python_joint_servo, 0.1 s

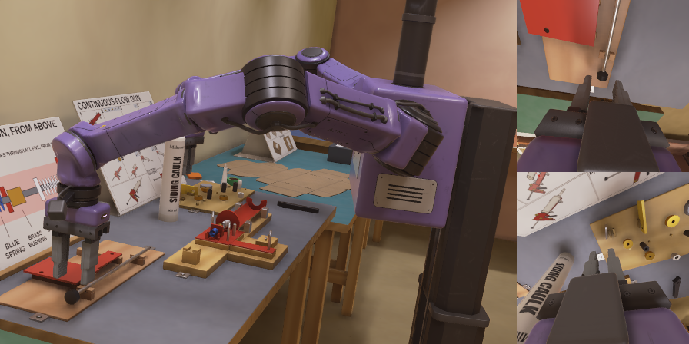R joints 118 53 45 85 -47 -81 66, 560 -368 98, 2 1 -100, -36 -93 -2, 20. L joints 113 42 40 74 -40 -75 -62, 590 354 62, 0 0 -100, -98 19 0, 41. Torso joints 769. Base. Camera 228 1367 492, 7 -98 -21, -99 -10 12
right.servo_j([2.060, 0.917, 0.779, 1.478, -0.814, -1.422, 1.158])
right.gripper.move(0.020)
left.servo_j([1.966, 0.726, 0.697, 1.290, -0.706, -1.312, -1.078])
left.gripper.move(0.041)
torso.move(0.769)
base.move(0.000, 0.000, 0.000)

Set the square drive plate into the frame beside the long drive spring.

right.servo_j([1.993, 0.856, 0.770, 1.346, -0.769, -1.413, 1.167])
left.servo_j([1.967, 0.728, 0.697, 1.292, -0.706, -1.312, -1.078])
